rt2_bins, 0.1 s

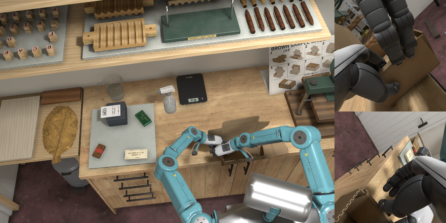R 469 87 94, 29 9 -95, -9 99 7, 17, tips 15 32 124, 21 64 126, 4 64 126. L 525 81 43, 0 -24 -97, 0 97 -24, 9, tips 17 -42 121, 21 -67 125, 4 -66 125. Base. Camera -240 290 1676, 54 2 -84, -8 -99 -8

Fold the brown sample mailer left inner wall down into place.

0 128 127 125 128 128 128 202 128 128 128 128 128 128 128 128 128 128 128 128 128 128 128 255 128 129 129 128 128 128 128 127 128 128 128 128
